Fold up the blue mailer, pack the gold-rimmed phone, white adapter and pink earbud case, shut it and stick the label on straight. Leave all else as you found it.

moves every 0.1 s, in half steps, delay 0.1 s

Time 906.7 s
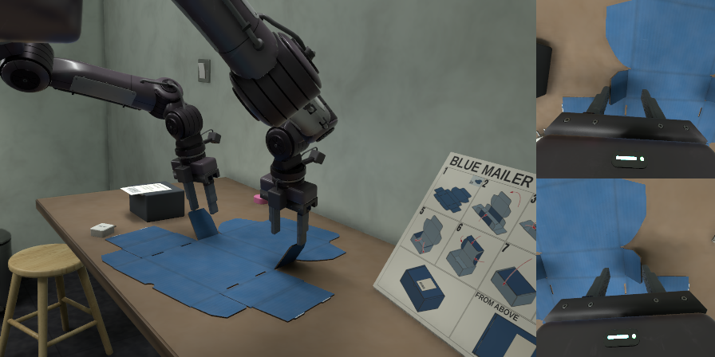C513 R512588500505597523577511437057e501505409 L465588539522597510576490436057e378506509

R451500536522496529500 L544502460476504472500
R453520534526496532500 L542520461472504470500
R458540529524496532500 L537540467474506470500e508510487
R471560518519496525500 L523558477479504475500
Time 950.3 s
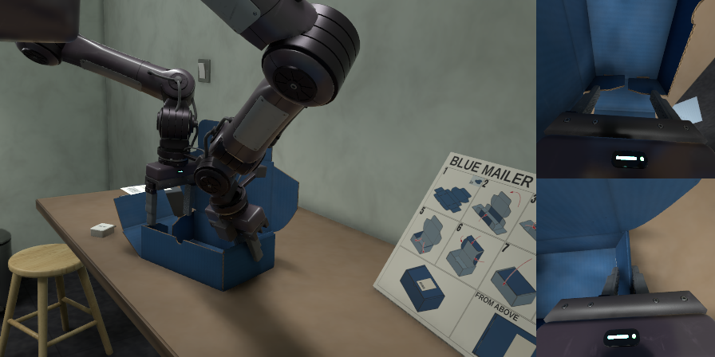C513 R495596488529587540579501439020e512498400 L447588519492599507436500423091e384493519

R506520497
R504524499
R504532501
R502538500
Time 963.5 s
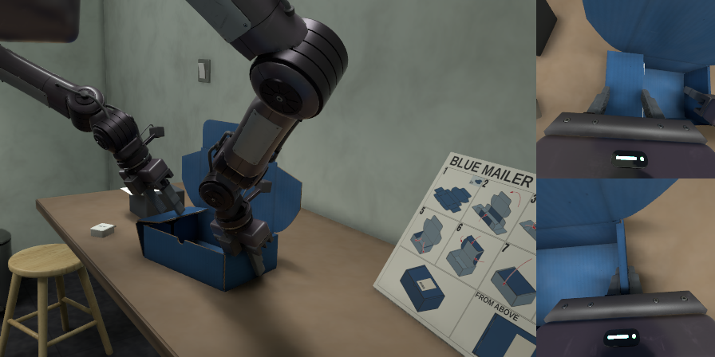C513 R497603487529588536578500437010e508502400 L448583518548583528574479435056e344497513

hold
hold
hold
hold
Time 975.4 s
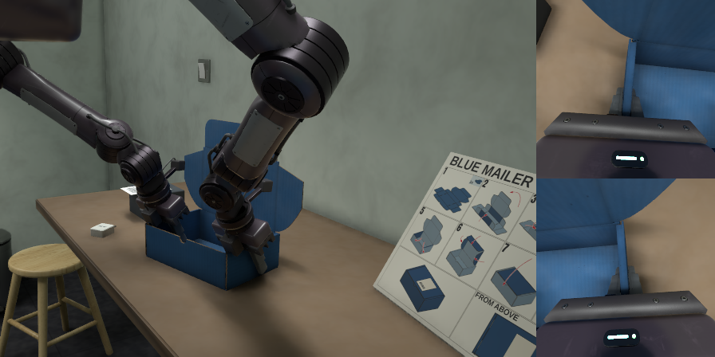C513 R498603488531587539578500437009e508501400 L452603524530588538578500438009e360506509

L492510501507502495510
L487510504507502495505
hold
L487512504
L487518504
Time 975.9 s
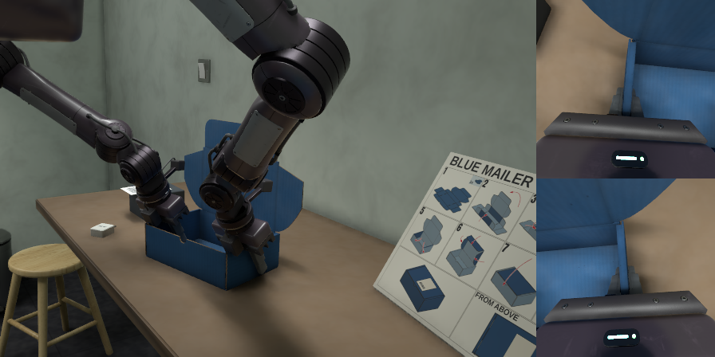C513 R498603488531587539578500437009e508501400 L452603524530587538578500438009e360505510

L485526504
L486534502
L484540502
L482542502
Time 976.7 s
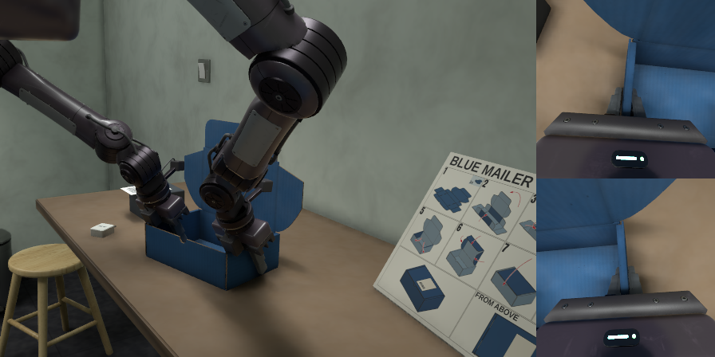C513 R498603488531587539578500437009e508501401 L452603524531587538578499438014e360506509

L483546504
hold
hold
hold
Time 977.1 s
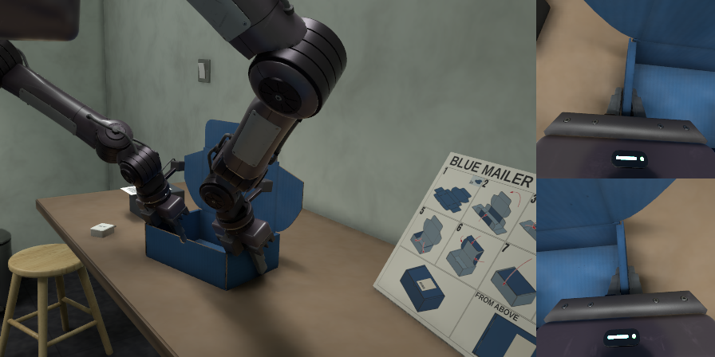C513 R498603488531587539578500437009e508502401 L452603524530588537578499438014e360506509

R495512493503498496531 L492524503509502495526
R495506495503500496500 L498506502
R495502495 L502502502
L502500500
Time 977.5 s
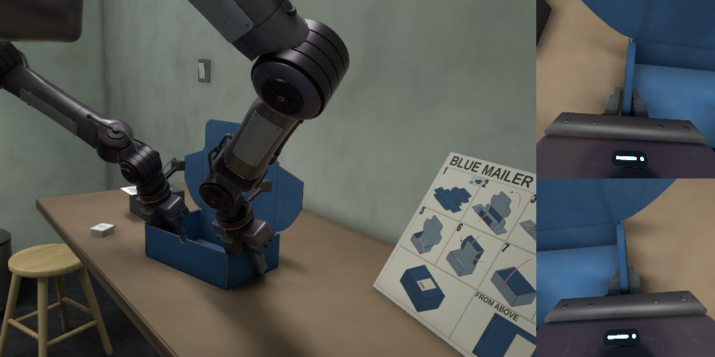C513 R498603488531587538577500437009e508502400 L452603524530588538578500437026e360506509

R496498497 L500500500
R497496495 L498500500
R496484497 L498488498
R496464497 L498474498
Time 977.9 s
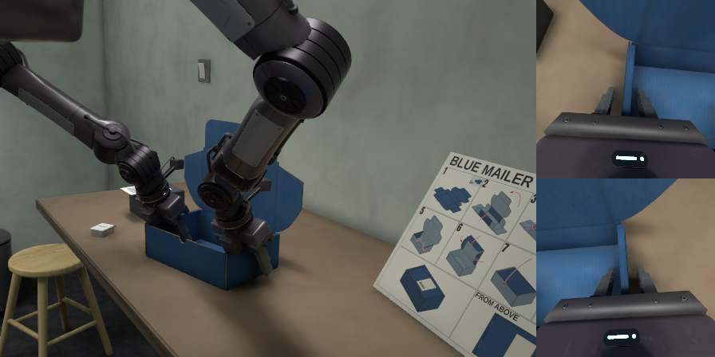C513 R498602488532586539578500437040e508501399 L452602525532586540578500437040e359505509

R498438498e522478485 L498454498e488484513
R501422490500496500500e527470477 L498444498e486480514
R516424470496484499500 L501450496
R534438444492470501500 L501464496
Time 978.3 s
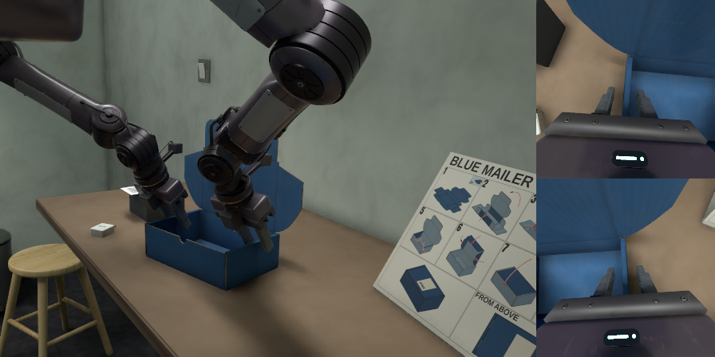C513 R498587486531586540579500439040e513497395 L452592525533586540578500437040e356502512

R548462426490466501500 L500482498
R556480417490468501500 L500494498
R554494413490472501500
R556498413492474501500e513448435
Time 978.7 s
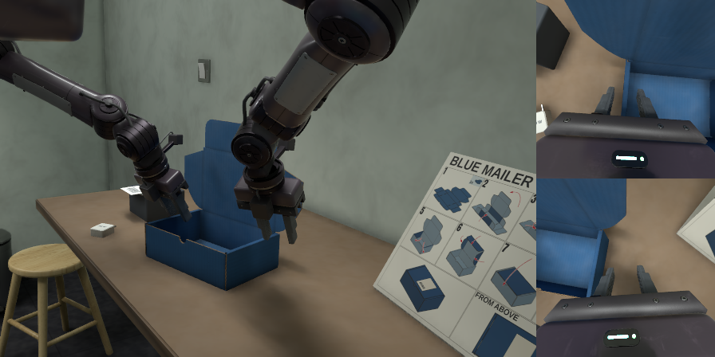C513 R509580470521589540592496460040e521485379 L452588524532586540578500437040e354501512

R556500413492476501500
R556500413492478501500
R557504411494478501500
R557506411494478501500
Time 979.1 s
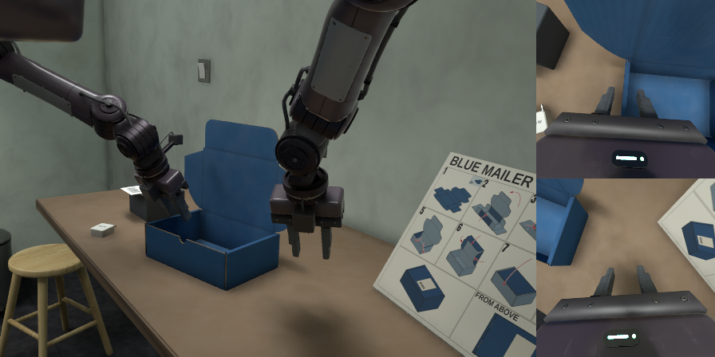C513 R522580451513592538597495478040e522474363 L452588524532586540578500437040e354501512

R557506411492478501500
R556506413492480499500
R556508415494480499500
R556508413494478501500
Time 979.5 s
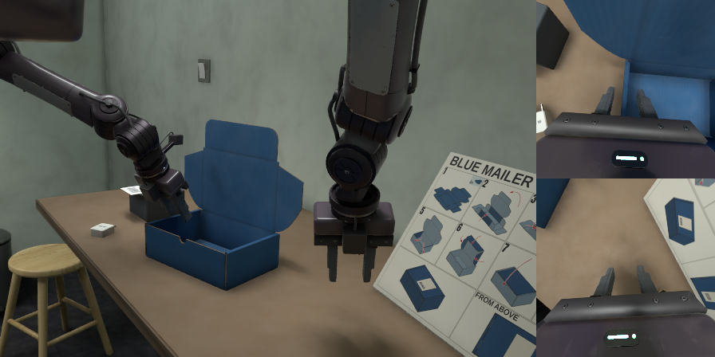C513 R535581431507594535600494495040e520466352 L452588524532586540578500437040e354501512

R556508413492476501500
R556508413492476501500
R556512415492476501500
R554516415492472499500
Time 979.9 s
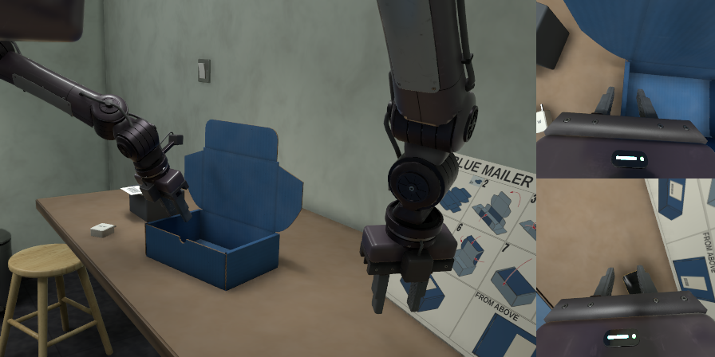C513 R549583411500595530599496513040e518462348 L452588524532586540578500437040e354501512

R549522422490470499500
R542528431490470501500e514516532
R529530451492476501500
R518526474494484499500
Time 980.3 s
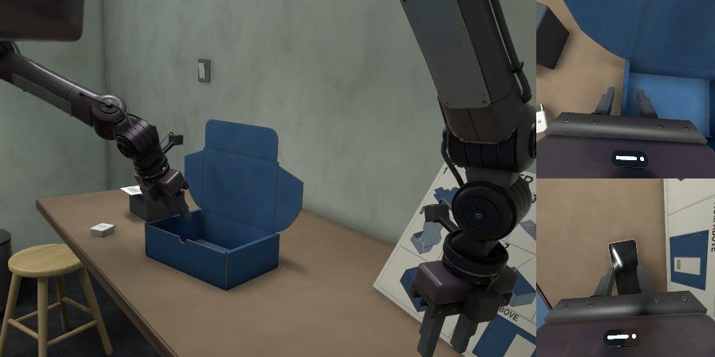C513 R559589395494597523594498535040e520464351 L452588524532586540578500437040e354501512

R504516488496492499500
hold
hold
hold
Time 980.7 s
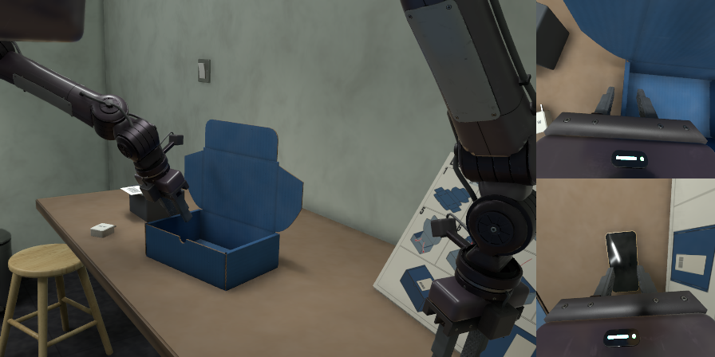C513 R561592393492598521592499540040e521467354 L452588524532586540578500437040e354501512

hold
hold
R496498497
R494496497 L498500500
hold
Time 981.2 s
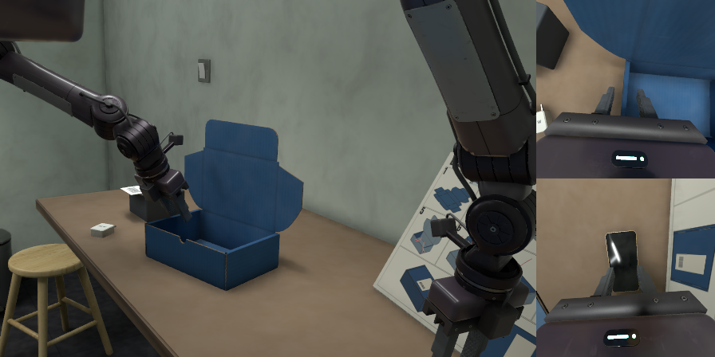C513 R561592393492598521592499540040e521467354 L452588524532586540578500437040e354501512

hold
hold
R496504501500500500540 L498500502
R494514501500500500540
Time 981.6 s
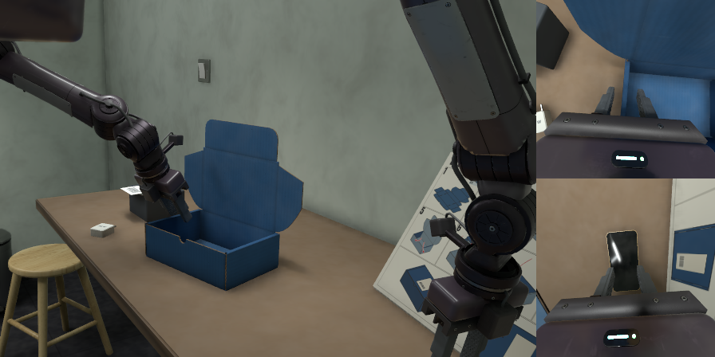C513 R561592393493598521592499540040e521467354 L452588524532586540578500437040e354501512

R494522503498500500540
R494528503498500500540
R491528505500500500540
R492524503500500500537
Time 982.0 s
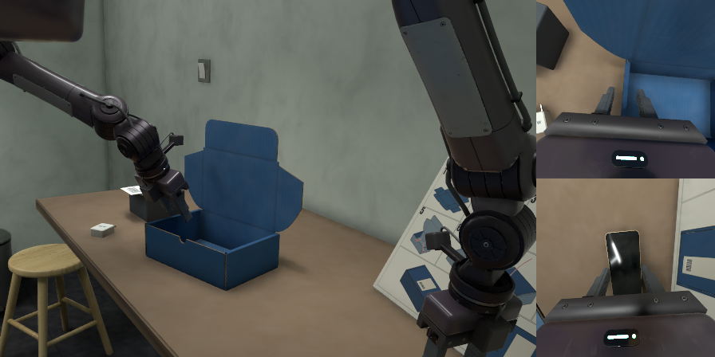C513 R560598393492598520592499540064e521470357 L452589525532586540578500437040e354501512

R494522501
R496522501
R498520500
R498516500
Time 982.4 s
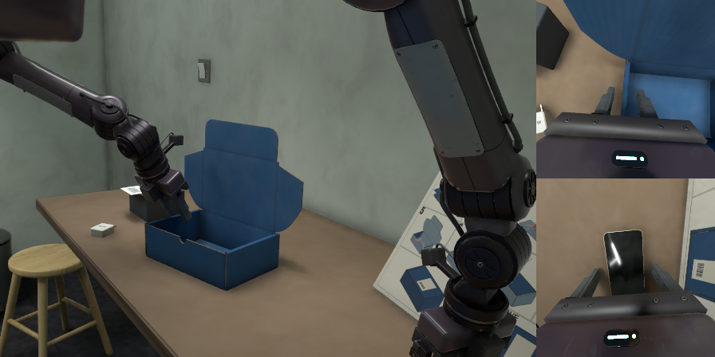C513 R559603394492598520592499540094e521474360 L452589524532586540578500437040e354501512

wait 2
R498498500
hold
R496498499500500500467
hold
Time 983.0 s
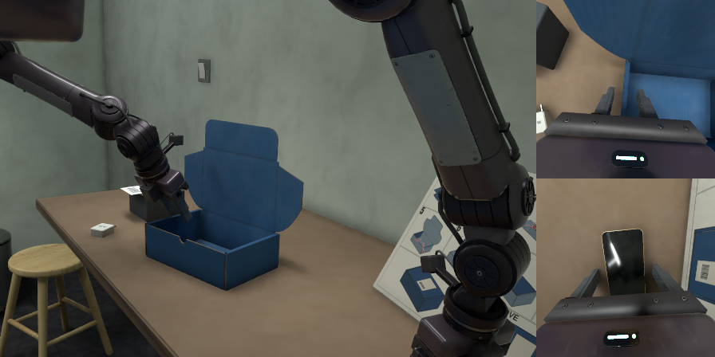C513 R559605394492598520592499540094e521476361 L452589524532586540578500437040e354501512

hold
hold
hold
hold
hold
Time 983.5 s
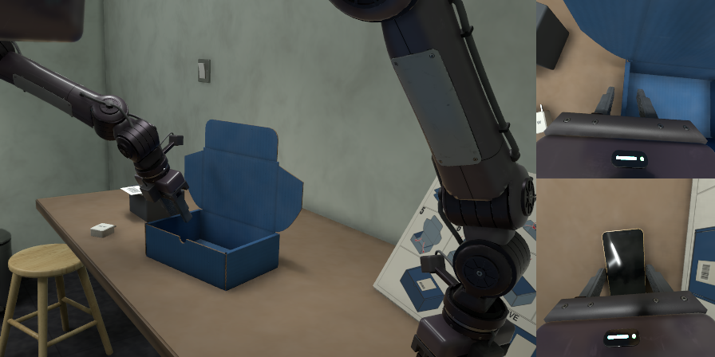C513 R559605394492598520592499540068e521476361 L452589524532586540578500437040e354501512

hold
R498494500
R498482502500500500493
R495464503498498500504
R484446514498496500500
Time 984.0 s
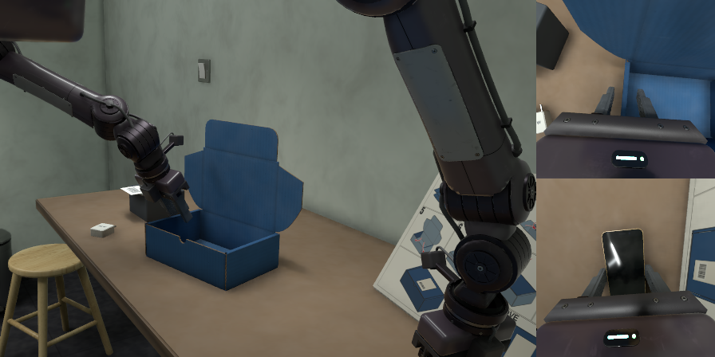C513 R559603394492598519592500540068e521475361 L453589524532586540578500437040e354501512

R470434530500492500500
R453442552502488500500
R442456569500488500500
R435468574500488500500
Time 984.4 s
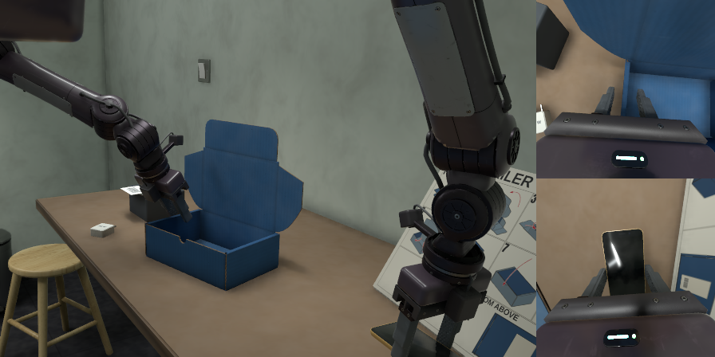C513 R551591402491598519589499547068e521467354 L452588524532586540578500437040e354501512

R433474576500490500500
R433480578500490500500
R433482578500490500500e512506532
R431482577500492500500
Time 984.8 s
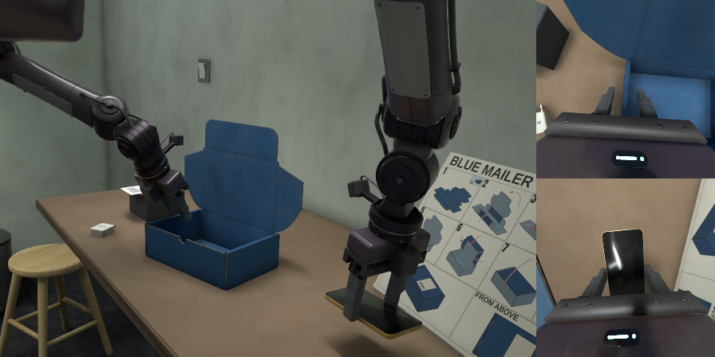C513 R537586420490598517584499554068e522466356 L452589525532586540578500437040e354501512

R433482578502492500500
R433484578502492502500
R433486578500492500500
R433486578500492500500
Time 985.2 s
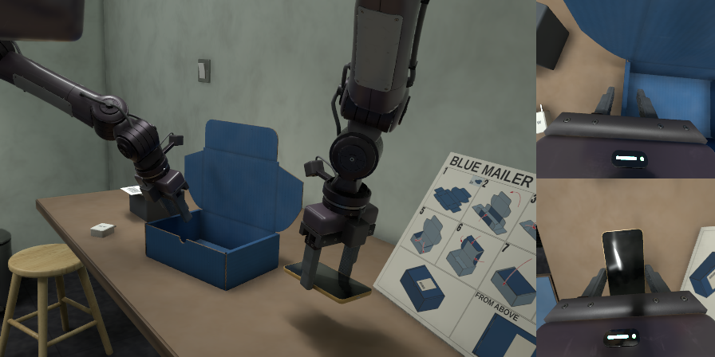C513 R523583437488598517581500559068e524469364 L452589524532586540578500437040e354501512

R431488577500492500500e509518566
R431488577500492500500
R431486575500492500500
R433486578500492500500
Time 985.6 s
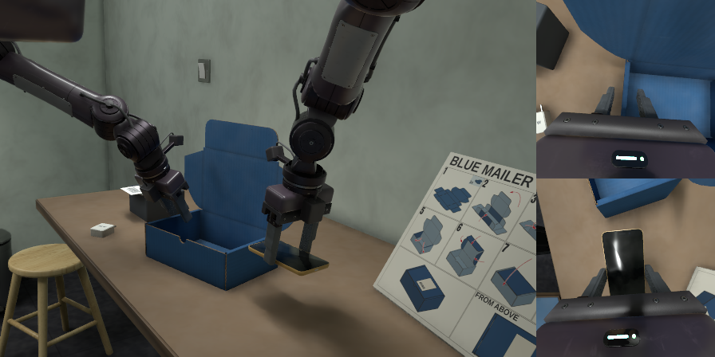C513 R508581454487598516577500564068e526473377 L452589525532586540578500437040e354501512

R433488578500492500500
R433490578500492500500
R433490578502490500500e482514588
R433492576502490500500
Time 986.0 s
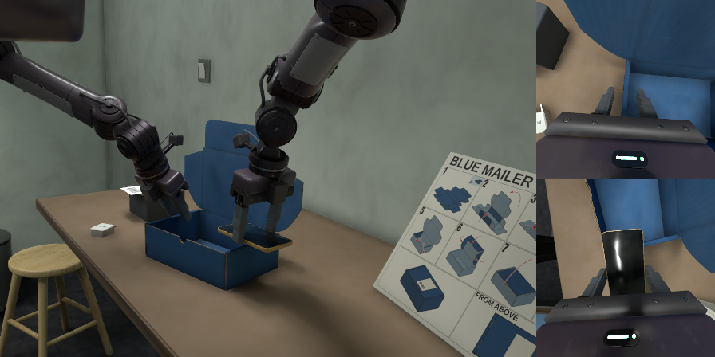C513 R493579472486598515573500568068e524479394 L452589525532586540578500437040e354501512

R433494574500490500500
R438496570500488500500
R445500563500488498500
R460506545500490498500
